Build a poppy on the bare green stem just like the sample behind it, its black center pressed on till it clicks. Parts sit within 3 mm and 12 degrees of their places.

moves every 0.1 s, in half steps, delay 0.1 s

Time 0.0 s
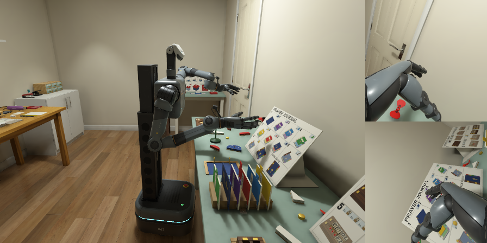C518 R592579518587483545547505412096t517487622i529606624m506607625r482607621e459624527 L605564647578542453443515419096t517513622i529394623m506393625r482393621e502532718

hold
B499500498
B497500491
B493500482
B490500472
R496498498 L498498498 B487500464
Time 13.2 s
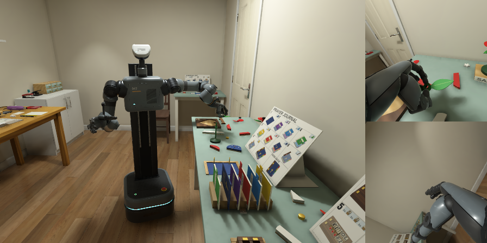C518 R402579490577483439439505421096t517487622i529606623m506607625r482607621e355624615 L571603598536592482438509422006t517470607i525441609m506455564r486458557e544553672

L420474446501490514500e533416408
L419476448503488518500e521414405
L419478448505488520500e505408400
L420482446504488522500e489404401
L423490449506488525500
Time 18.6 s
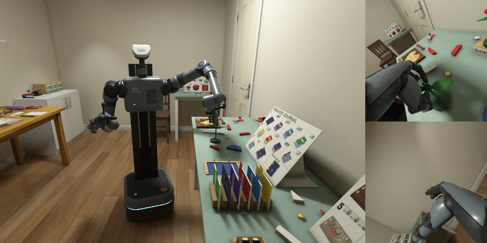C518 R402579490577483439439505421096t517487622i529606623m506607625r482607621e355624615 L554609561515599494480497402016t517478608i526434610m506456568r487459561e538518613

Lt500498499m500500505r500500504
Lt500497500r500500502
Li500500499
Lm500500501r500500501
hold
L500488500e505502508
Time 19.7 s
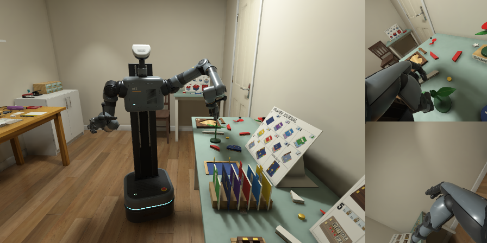C518 R401579490577483439439505421096t517487622i529606623m506607625r482607621e355624615 L554591561515599494480497402016t517476608i526431609m506456575r487460567e539515620

L512402525500496494500e507494547
L521410540499494488500e508498555
L527424550499492486500e504494558
L530444554499492488500e496486554
L532458556499492488500e488480553
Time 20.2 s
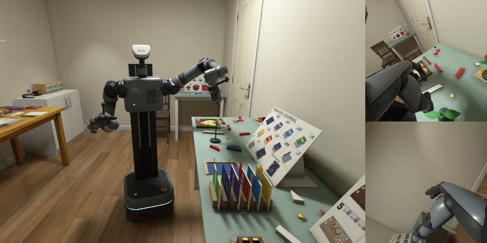C518 R402579490577483439439505421096t517487622i529606623m506607625r482607621e355624615 L561569572524597493485496401016t517476608i526431609m506456575r487460567e540513635

L534468561499490488500e486482555
L534474565499490488500e480482555
L537478569499490488500e462466553
L544480581499488488500e446454554
L548484590499486490500e442458554
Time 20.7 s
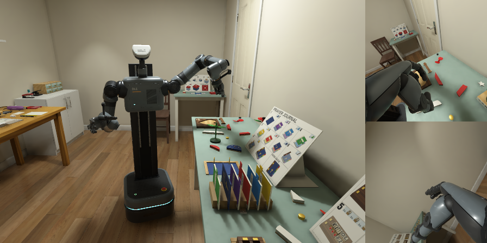C518 R402579490577483439439505421096t517487622i529606623m506607625r482607621e355624615 L571562590535593493493495400016t517476608i526431609m506456575r487460567e532506651

L550488592499486492500
L552492592498486494500e460490549
L552494590498486496500e471502548
L552498590498486498500e481512547
L552500590498488500500e485512539
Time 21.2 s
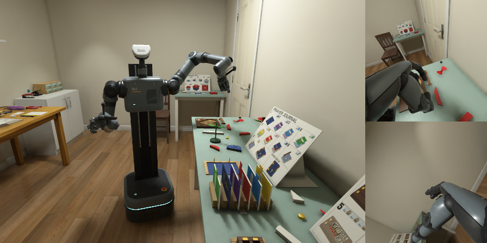C518 R402579490577483439439505421096t517487622i529606623m506607625r482607621e355624615 L585560615540592495505492400016t517476608i526431609m506456575r487460567e521503665

L552504588498488502500e490516533
L552508588500488504500e498520528
L552510588499486508500e502520522
L552514588499486508500e505514510
L552520586501488510500
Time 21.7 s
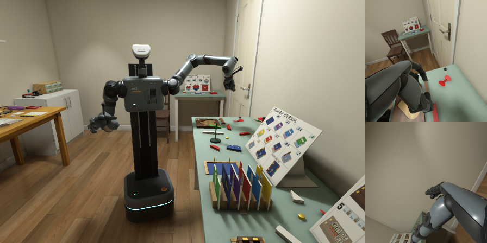C518 R402579490577483439439505421096t517487622i529606623m506607625r482607621e355624615 L599563640535594498518491402016t517476608i526431609m506456575r487460567e521508672

L552526584501488512500
L550534582503488512500
L549546578503490512500
L543558571503490514500
L538570561503490514500
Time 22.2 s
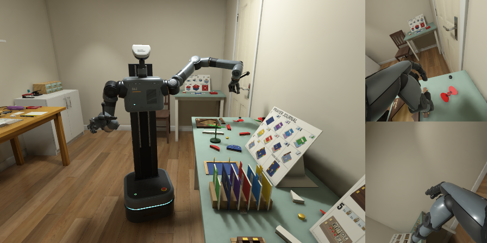C518 R402579490577483439439505421096t517487622i529606623m506607625r482607621e355624615 L612574662522597502529496404016t517476608i526431609m506456575r487460567e528512668

L531582548503492512500
L522592534501496508500
L514598523502498506500
L509602515
L503602508
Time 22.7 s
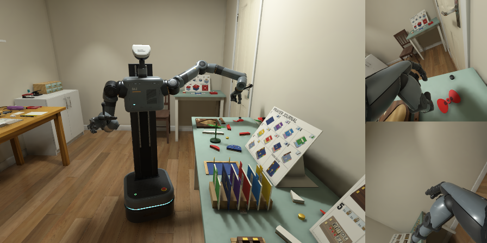C518 R402579490577483439439505421096t517487622i529606623m506607625r482607621e355624615 L618599671514599505533500406016t517476608i526431609m506456575r487460567e539521662

L502602504
L500592502500498500500
L500568500
L498542500
L498518500
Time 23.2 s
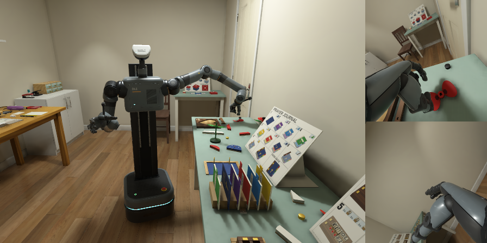C518 R402579490577483439439505421096t517487622i529606623m506607625r482607621e355624615 L618621671514599505534500406016t517476608i526431609m506456575r487460567e545528656

hold
hold
hold
L504512500500502498500
L510530501500504498500
L520548499500504500500
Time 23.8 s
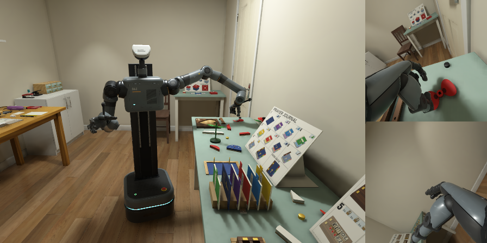C518 R401579490577483439439505421096t517487622i529606623m506607625r482607621e355624615 L619623671515599505533500406016t517476608i526431609m506456575r487460567e546530655

L526558500500506500500
L520550499
L506530502
L498516502
L498508500
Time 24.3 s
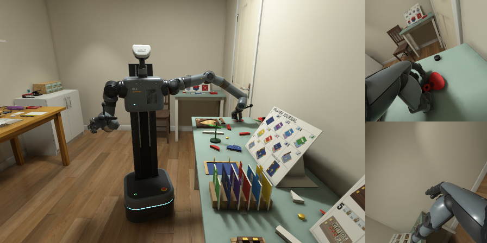C518 R402579490577483439439505421096t517487622i529606623m506607625r482607621e355624615 L623635671515599504530500405016t517476608i526431609m506456575r487460567e550538650

L500506500
hold
L500504500
hold
Lt500498500i500502500
Lt500496500i499505500
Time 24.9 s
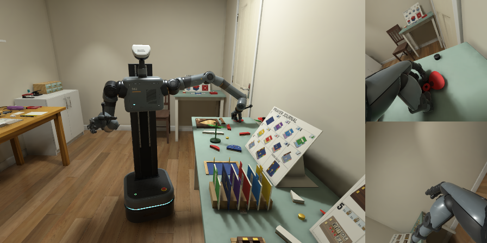C518 R401579490577483439439505421096t517487622i529606623m506607625r482607621e355624615 L623635671515599504530499405015t517476607i526431609m506456575r487460567e550539650

hold
Li500505500
Lt500497500i500505500
Li500505500
Lt500497501i500505500
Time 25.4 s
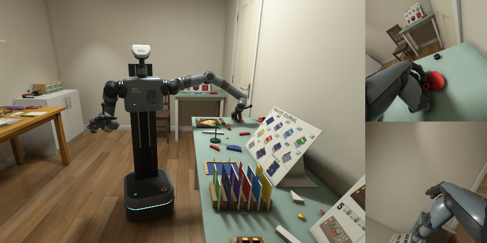C518 R401579490577483439439505421096t517487622i529606623m506607625r482607621e355624615 L623635671515599504530499405007t517472607i525440609m506456575r487460567e550539650

Lt500500501i500500501
Lt500499500i500501499m500500499r500500499
Lt501497498i500504497m500500497r500500497
Lt501495498i500506497
L500502500m500500497r500500497
Lt500495499i499507497m500500497r500500497
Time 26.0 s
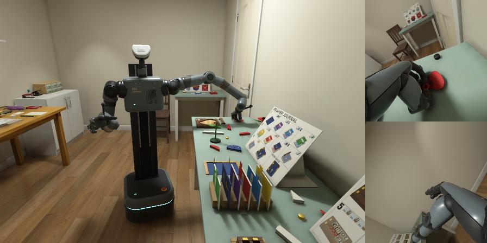C518 R401579490577483439439505421096t517487622i529606623m506607625r482607621e355624615 L623636671515599504530499405005t518470606i525441609m506456572r487460564e550539650

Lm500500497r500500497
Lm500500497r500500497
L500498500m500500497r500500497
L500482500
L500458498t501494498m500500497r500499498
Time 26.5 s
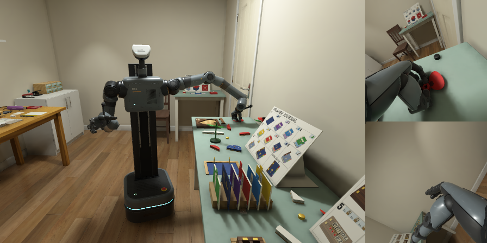C518 R402579490577483439439505421096t517487622i529606623m506607625r482607621e355624615 L623635671515599504530500405005t517470607i525441609m506456567r487459559e550538651

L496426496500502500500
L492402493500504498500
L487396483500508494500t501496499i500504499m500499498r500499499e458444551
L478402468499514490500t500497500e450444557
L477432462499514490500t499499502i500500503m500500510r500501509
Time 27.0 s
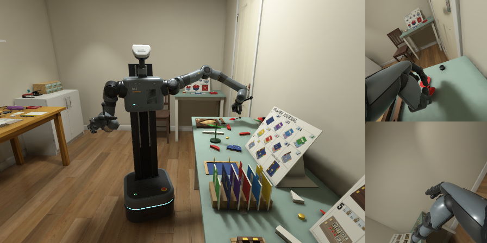C518 R402579490577483439439505421096t517487622i529606623m506607625r482607621e355624615 L621612668519598503525498403000t518464605i524448606m506455564r487458557e540524662

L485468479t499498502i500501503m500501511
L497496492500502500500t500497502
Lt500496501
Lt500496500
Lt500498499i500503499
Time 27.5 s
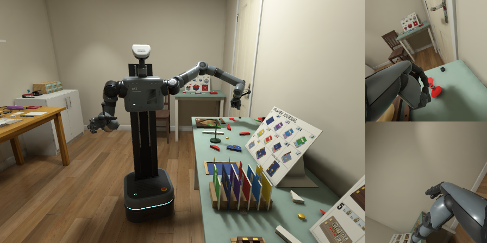C518 R402579490577483439439505421096t517487622i529606623m506607625r482607621e355624615 L619606664522597502520498402000t517461608i524449609m506456574r487459566e537521664

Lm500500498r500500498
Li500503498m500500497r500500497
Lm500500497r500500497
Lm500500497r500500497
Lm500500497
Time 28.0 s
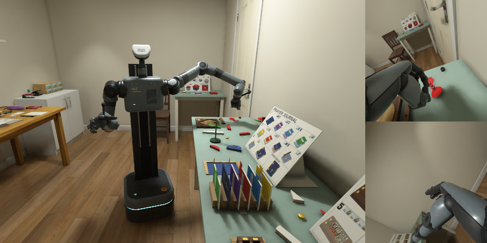C518 R402579490577483439439505421096t517487622i529606623m506607625r482607621e355624615 L619606664522598502520498402000t517461608i524450609m506456571r487459563e538521664

hold
hold
L500512504500506500500t501499499i500501499
L497522508502512502500t500505501i501493500m500500502r500500502
L497522516502522504500t500512501i501485501m500500505r500500504
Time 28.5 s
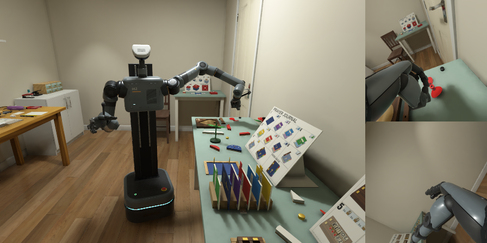C518 R402579490577483439439505421096t517487622i529606623m506607625r482607621e355624615 L618608665522598502516498401000t517462608i524448608m506456569r487459562e537521664

L494518522504532506500t500515500i502483500m500500506r500501505
L494512526503536508500i501488500
L494510526503538508500r500500501
L494510526503538508500
L494508524501536508500
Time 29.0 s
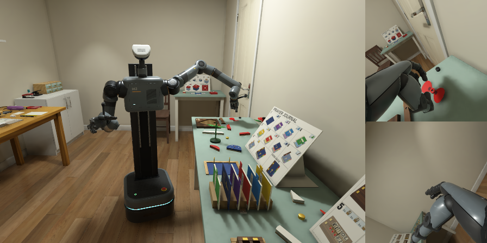C518 R402579490577483439439505421096t517487622i529606623m506607625r482607621e355624615 L617612671515599499483502402016t517477608i526431609m506456575r487460567e533518667

L494508524502536506500
L494508524504536506500e481494521
L494508526503536508500
L494510524503536508500
L494510524504536506500
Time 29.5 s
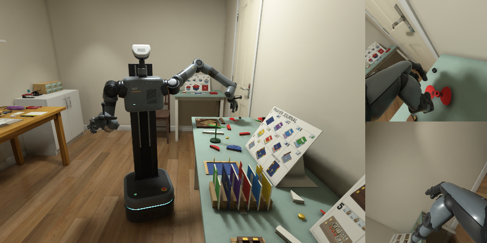C518 R402579490577483439439505421096t517487622i529606623m506607625r482607621e355624615 L615615678507600498450502413017t517477608i526431609m506456575r487460566e528516672

L494510524502536506500
L494512524501536508500e490492501
L494516524503536508500e499490490
L497520516502526504500e507496490
L499520508500514502500e511502493
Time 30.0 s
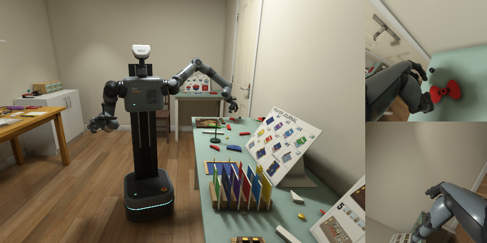C518 R402579490577483439439505421096t517487622i529606623m506607625r482607621e355624615 L614619684500600500426500433017t517477608i526431609m506456575r487460566e527514672

L500514504
hold
hold
hold
L505518492
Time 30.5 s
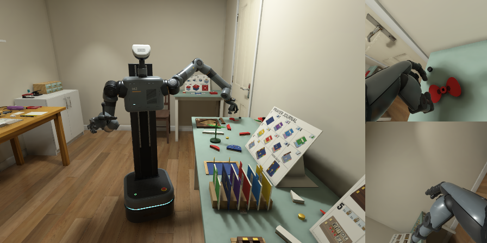C518 R401579490577483439439505421096t517487622i529606623m506607625r482607621e355624615 L614621684500600500424500435017t517477608i526431609m506456575r487460566e528515671

L509538483
L514544475
L514542477502500498500
L507538486
L502532494
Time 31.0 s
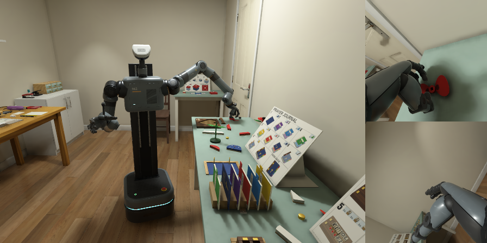C518 R402579490577483439439505421096t517487622i529606623m506607625r482607621e355624615 L616632679500600500424501435017t517477608i526431609m506456575r487460566e536520666

L500522500
L500516500
hold
hold
hold
L500502500t500497500i500502500
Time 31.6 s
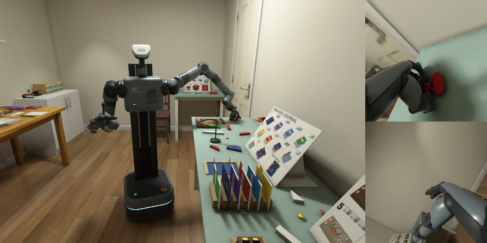C518 R401579490577483439439505421096t517487622i529606623m506607625r482607621e355624615 L616635679501600500424501435016t517476607i526431609m506456575r487460566e538522664

L498502498t500495500i499505500
hold
L500502500i499505500
Li499505500
Lt500498500
Lt500498500i500505500
